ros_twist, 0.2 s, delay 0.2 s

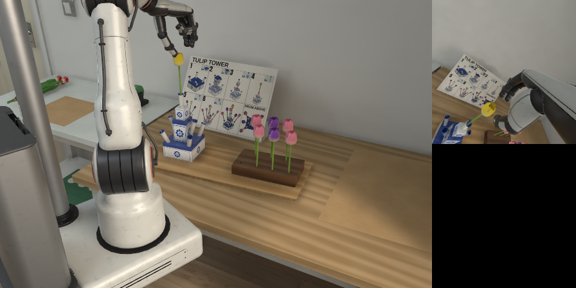R 524 476 431, 25 -9 -96, 96 18 23, 50, tips 22 31 177, 34 102 178, 9 102 178, -14 57 93, -30 55 85. Base. Camera -253 -751 850, 52 70 -49, 79 -61 -2

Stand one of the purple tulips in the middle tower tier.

twist: {linear: {x: 0.072, y: -0.207, z: -0.085}, angular: {x: 0.02, y: -0.02, z: -0.11}}
gripper: {position: 0.052}
thumb: {thumb_x: 0.000, thumb_y: 0.000, thumb_z: 0.000}
index: {index_x: 0.000, index_y: 0.000, index_z: 0.000}
middle: {middle_x: 0.000, middle_y: 0.000, middle_z: 0.000}
ring: {ring_x: 0.000, ring_y: 0.000, ring_z: 0.000}
little: {little_x: 0.000, little_y: 0.000, little_z: 0.000}
cmd_vel: {linear: {x: 0.000, y: 0.000}, angular: {z: 0.00}}
